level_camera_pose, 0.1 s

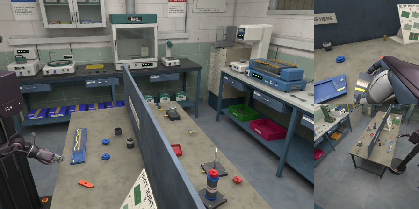R -534 712 938, 24 75 61, 91 4 -41, 32, tips 12 9 105, 12 70 106, 5 38 53, -8 36 47, -18 35 42. Base. Camera 812, 0 40 92, 100 1 0
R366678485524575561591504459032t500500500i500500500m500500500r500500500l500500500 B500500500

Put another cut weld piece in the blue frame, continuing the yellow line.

R370679494513575565597505475017t502521497i502480497
